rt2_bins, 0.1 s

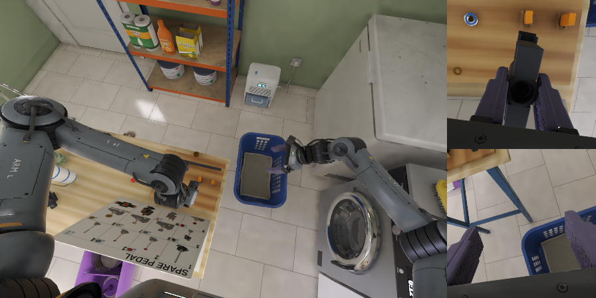R 498 -137 94, -3 65 -76, 99 -8 -11, 94. L 282 163 132, 17 -2 -99, -14 -99 0, 32. Base. Camera 214 13 845, 35 8 -93, 23 -97 0

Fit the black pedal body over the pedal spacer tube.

0 128 128 128 128 128 128 0 131 139 133 128 128 113 190 128 128 128
